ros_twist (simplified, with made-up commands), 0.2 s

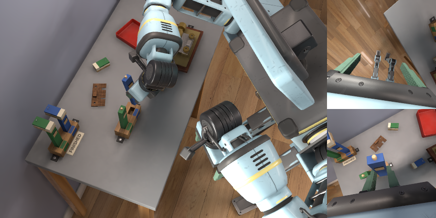R 528 -178 179, 28 -42 -86, -83 -56 0, 28. L 413 128 238, 0 0 -100, 0 -100 0, 110. Base. Camera 670 418 1127, -19 -46 -87, -94 35 2

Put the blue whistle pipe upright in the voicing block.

right_twist: {linear: {x: 0.007, y: -0.020, z: -0.113}, angular: {x: -0.40, y: -0.31, z: 0.49}}
right_gripper: {position: 0.000}
left_twist: {linear: {x: 0.000, y: 0.000, z: 0.000}, angular: {x: 0.00, y: 0.00, z: 0.00}}
left_gripper: {position: 0.110}
cmd_vel: {linear: {x: 0.000, y: 0.000}, angular: {z: 0.00}}
